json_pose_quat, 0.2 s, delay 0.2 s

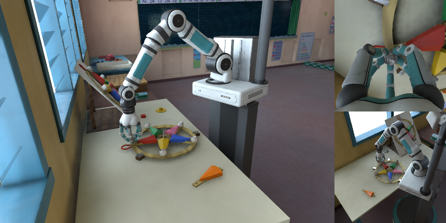R 578 -144 58, 0 0 -100, 7 100 0, 25, tips 0 -20 146, 21 -6 146, 12 18 146, -11 16 146, -18 -6 145. Base. Camera 1074 771 610, -58 -72 -37, -76 64 -5
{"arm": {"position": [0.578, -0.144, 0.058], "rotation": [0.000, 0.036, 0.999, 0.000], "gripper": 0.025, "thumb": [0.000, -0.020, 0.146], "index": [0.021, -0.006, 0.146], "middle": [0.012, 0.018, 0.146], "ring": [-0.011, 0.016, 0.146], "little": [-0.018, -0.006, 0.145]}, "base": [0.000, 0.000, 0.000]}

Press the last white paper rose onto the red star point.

{"arm": {"position": [0.578, -0.146, 0.053], "rotation": [-0.004, 0.036, 0.999, 0.002], "gripper": 0.011, "thumb": [0.000, -0.009, 0.140], "index": [0.004, 0.002, 0.136], "middle": [0.003, 0.005, 0.139], "ring": [0.001, 0.001, 0.135], "little": [-0.002, -0.002, 0.137]}}
